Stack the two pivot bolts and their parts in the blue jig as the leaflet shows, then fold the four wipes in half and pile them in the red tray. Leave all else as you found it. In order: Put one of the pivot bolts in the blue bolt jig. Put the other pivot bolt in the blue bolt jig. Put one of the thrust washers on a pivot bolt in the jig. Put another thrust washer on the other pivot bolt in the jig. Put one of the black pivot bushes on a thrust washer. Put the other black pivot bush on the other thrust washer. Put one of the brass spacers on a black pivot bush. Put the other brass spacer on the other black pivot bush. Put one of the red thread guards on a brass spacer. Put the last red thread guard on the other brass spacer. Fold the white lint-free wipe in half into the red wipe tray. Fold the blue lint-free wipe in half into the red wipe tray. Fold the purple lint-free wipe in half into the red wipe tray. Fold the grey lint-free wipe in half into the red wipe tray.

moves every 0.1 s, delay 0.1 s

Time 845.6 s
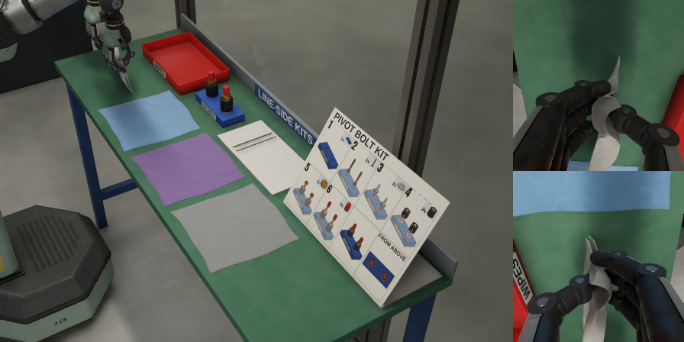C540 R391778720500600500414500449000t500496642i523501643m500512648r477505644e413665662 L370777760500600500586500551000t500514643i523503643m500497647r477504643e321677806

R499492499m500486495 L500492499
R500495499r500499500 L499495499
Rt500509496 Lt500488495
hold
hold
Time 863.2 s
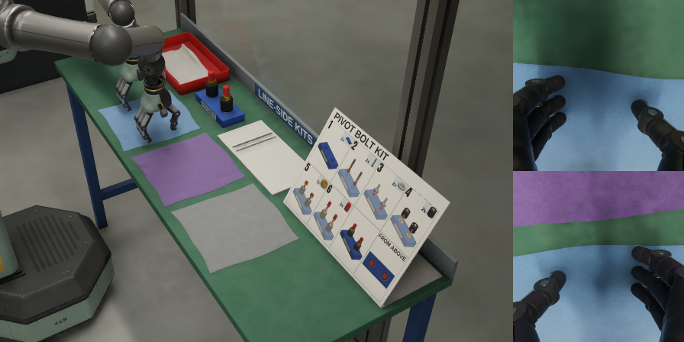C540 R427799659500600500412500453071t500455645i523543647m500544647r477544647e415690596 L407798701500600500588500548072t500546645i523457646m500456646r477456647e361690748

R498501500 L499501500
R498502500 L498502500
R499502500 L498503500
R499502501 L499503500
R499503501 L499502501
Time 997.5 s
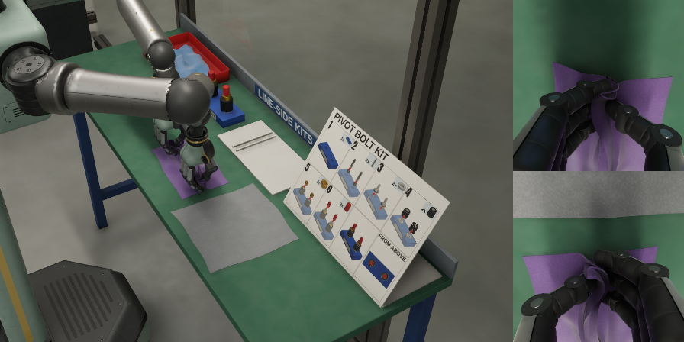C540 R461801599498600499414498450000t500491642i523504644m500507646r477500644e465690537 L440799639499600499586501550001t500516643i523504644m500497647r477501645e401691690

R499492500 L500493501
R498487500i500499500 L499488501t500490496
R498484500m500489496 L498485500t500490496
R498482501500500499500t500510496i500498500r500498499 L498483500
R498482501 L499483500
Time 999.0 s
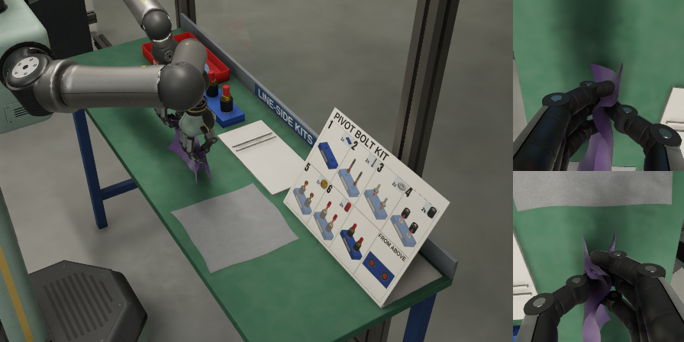C540 R462777602500600500414500449000t500492643i523501644m500508647r477497643e462679534 L441776642499600500586500551000t500515643i523507643m500498647r477504643e398677694

R500491502 L500491503
R500494502 L499493502
R499496502 L499496501
Rm500486495 L499498501500500499500
hold
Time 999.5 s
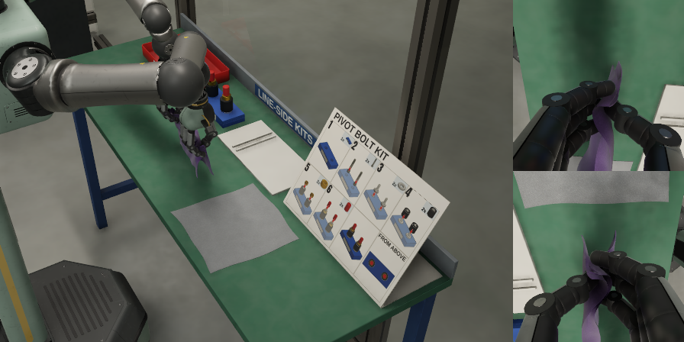C540 R463773603500600500414500449000t500492643i523501644m500508648r477497643e462677534 L442773642500600500586500551000t500515643i523507643m500498647r477504643e397674695

Rr500498500
Ri500499500
hold
Rr500497499
R498500499
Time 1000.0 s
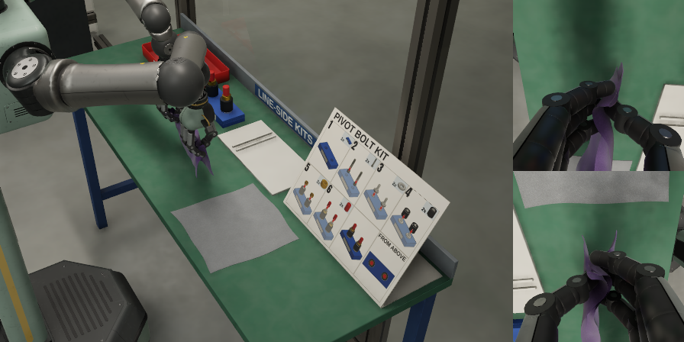C540 R463773603500600500414500449000t500492643i523501644m500508648r477496644e462677534 L442773643500600500586500551000t500515643i523507643m500498647r477504643e397674695

Rt500511495
hold
hold
Rt500512494i500499499m500485494
hold
hold
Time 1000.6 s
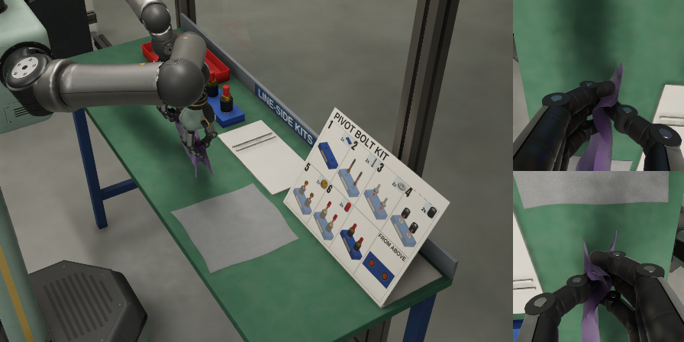C540 R463774603500600500414500449000t500492643i523500643m500508648r477496644e462677534 L442773643500600500586500551000t500515643i523507643m500498647r477504643e397674695

hold
hold
B500506500
B500516500
B500527500
B500537500
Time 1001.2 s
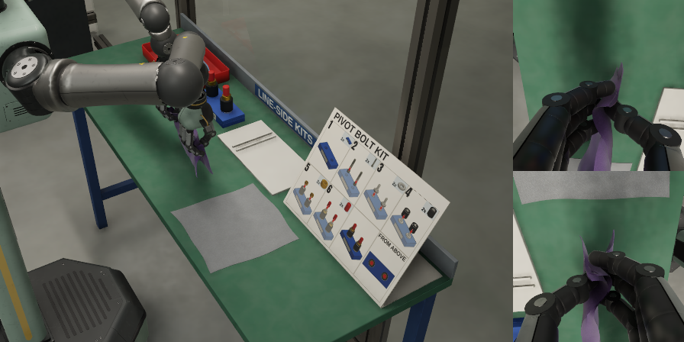C540 R461774606499600501414500449000t500492643i523500643m500508648r477496644e460677536 L440773645500600501586500551000t500515643i523507643m500498647r477504643e395674697

B500547500
B500554500
B500559500
B500565500
R499499500 B500566501
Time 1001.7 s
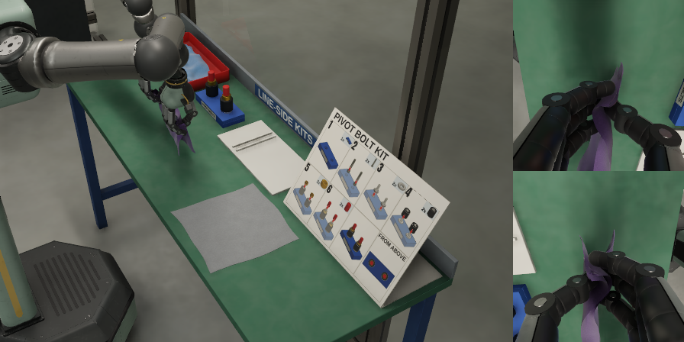C540 R446774630499600500414500449000t500492643i523500643m500508648r477496644e447677559 L425773670500600500586500551000t500515643i523507643m500498647r477504643e382674720

B499567501
B499564500
B500562500
B500556501
B500549501
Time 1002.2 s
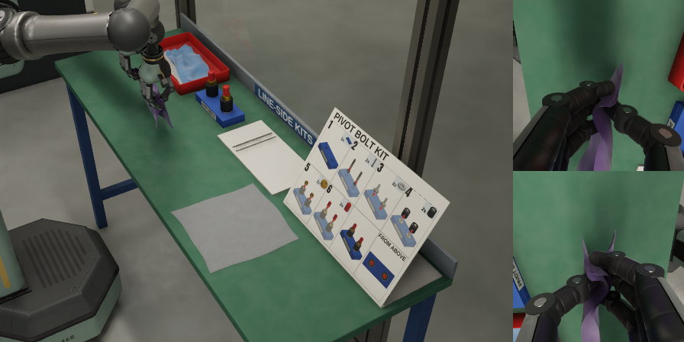C540 R427773661500600500414500449000t500492643i523500643m500508648r477496644e428677589 L406773701500600500586500551000t500515643i523507643m500498647r477504643e363674750

B500540500
B500532500
B500520500
B500509500
hold
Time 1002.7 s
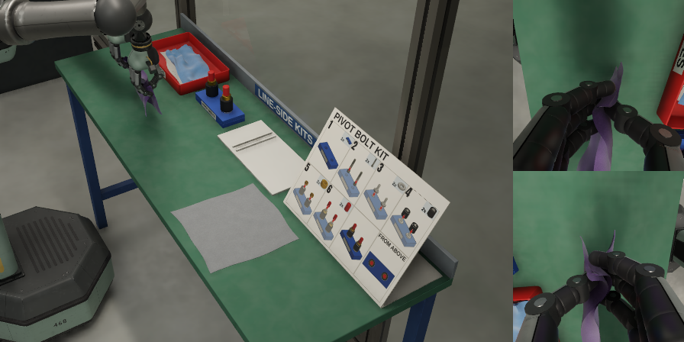C540 R418773676500600500414500449000t500492643i523500643m500508648r477496644e418677606 L397773716500600500586500551000t500515643i523507643m500498647r477504643e353674767

hold
hold
hold
hold
hold
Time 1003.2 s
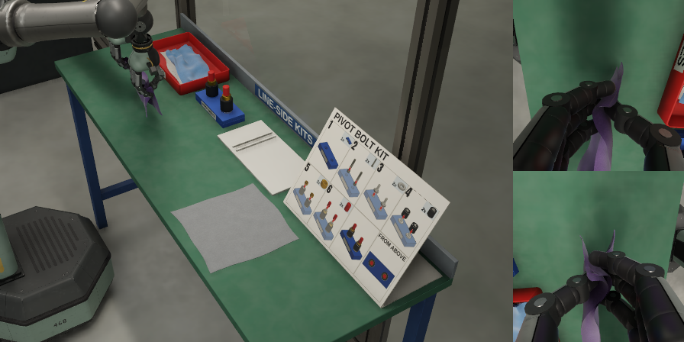C540 R419774675499600500414500449000t500492643i523500643m500508648r477496644e418677607 L397773715500600501586500551000t500515643i523507643m500498647r477504643e353674767

hold
hold
hold
R498499502 L498499502
R497499505 L497499505
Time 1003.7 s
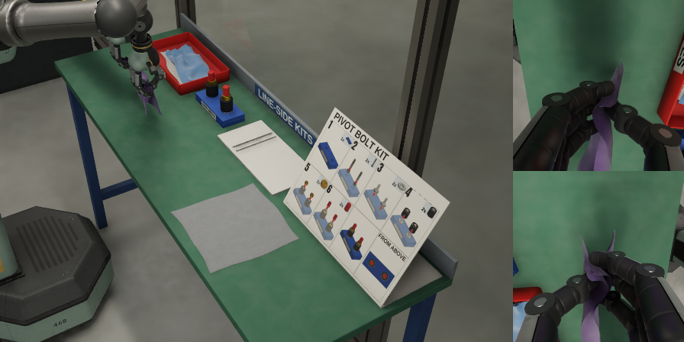C540 R418774676499600500414500449000t500492643i523500643m500508648r477496644e418677607 L397773715500600500586500551000t500515643i523507643m500498647r477504643e352674767

R496499508500500499500 L497500508500500499500
R496500511 L496500510
R495500514501500499500 L495500514501500499500
R495500516501500498500 L494500517501500498500
R495500517501500498500 L494501517501500498500
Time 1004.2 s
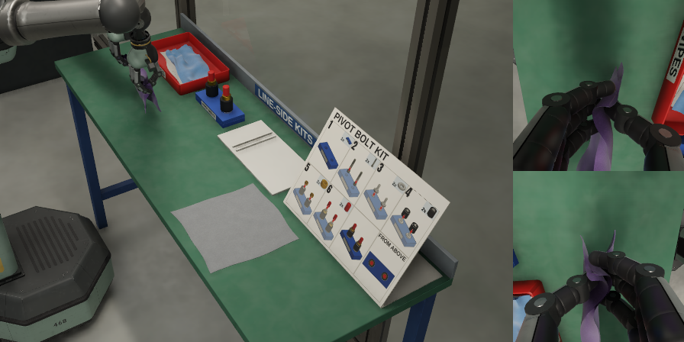C540 R417774681501600501414501449000t500492643i523500643m500508648r477496644e419677611 L396773721502600501586498551000t500515643i523507643m500498647r477504643e351674771

R494501518 L494501517
R494501518501500499500 L494500518501500499500
R495500517502500498500 L495500518501500498500
R494500518 L495501518501500498500
R494501518501500498500 L494501518501500499500
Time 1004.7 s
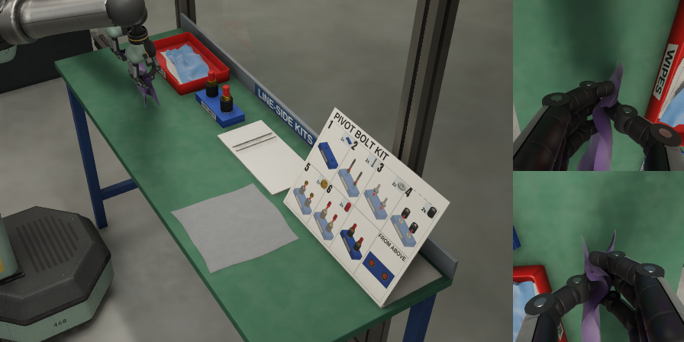C540 R415775691504600503414505449000t500492643i523500643m500508648r477496644e421677620 L394774730505600503586494551000t500515643i523507643m500498647r477504643e346674779

R495501518 L495501518501500499500
R496501518501500498500 L496501518501500498500
R497502518e501498518 L497502518501500498500
R498502518501500498500 L497502518
R499502518 L498502517501500499500
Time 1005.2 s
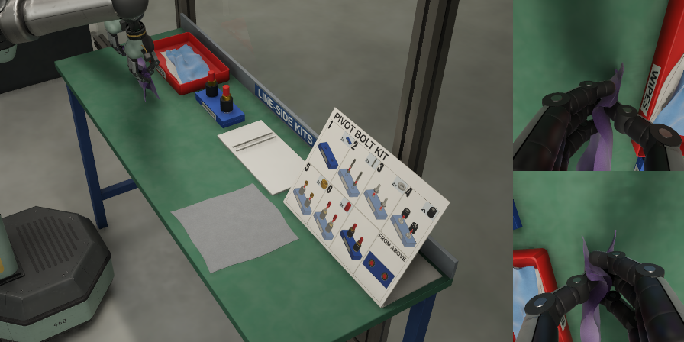C540 R413776699506600504414507449000t500492643i523500643m500508648r477496644e422677630 L392775739507600504585492551000t500515643i523507643m500498647r477504643e341674785

R498502517501500499500 L499503517501500498500
R499502517502500498500 L499503517501500498500
R499502517 L499502518501500498500
R499502518501500498500 L499502518e493499507
R499503518 L499503518501500499500
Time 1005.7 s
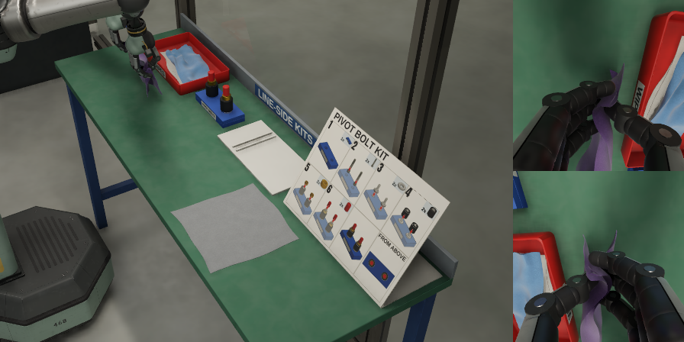C540 R414778710509599506415511449000t500492643i523500643m500508648r477496644e422678639 L392777750510599506585488551000t500515643i523507643m500498647r477504643e337675791

R500503517501501498500 L501503517501500498500
R502503516 L502504517501500498500
R505504515501500498500 L505504515501500498500
R507505514 L508504513
R510505512501500498500 L511505512501500499500
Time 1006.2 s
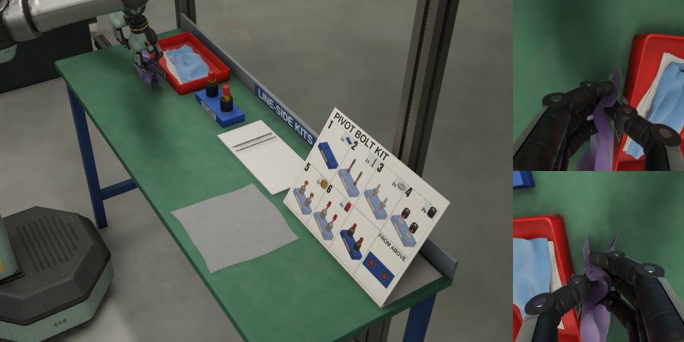C540 R415780719512599507415514450000t500492643i523500643m500508648r477496644e421679647 L394779759513599508585485551000t500515643i523507643m500498647r477504643e334675794

R512505510 L512506510501500498500
R513505508502500499500 L513505508501500498500
R514505508502500499500 L514505508501500498500
R514505507 L514504508
R514505508500500499500 L514504508
